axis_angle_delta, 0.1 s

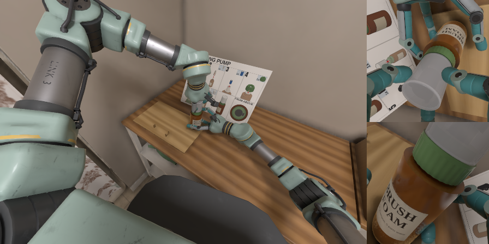R 595 127 862, 31 93 -19, 95 -32 0, 78, tips 0 -77 147, 28 17 147, -28 17 147. L 571 132 975, 43 3 -90, -90 -3 -43, 41, tips 0 26 146, 25 -15 146, -26 -15 146. Base. Head 20 47. Camera 102 28 1366, 64 23 -74, 34 -94 0

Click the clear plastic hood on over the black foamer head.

right position: 0.0 0.0 0.0; gripper: 7.8; thumb: 0.0 -0.2 -0.1; index: 0.0 0.0 0.0; middle: 0.1 -0.3 -0.1
left position: 0.0 0.0 0.0; rotation: 0.23 -0.97 -0.10 0.1; gripper: 2.6; thumb: 0.0 -1.0 -0.3; index: -1.7 0.7 -0.6; middle: 1.8 0.7 -0.7
base: 0.0 0.0 0.0
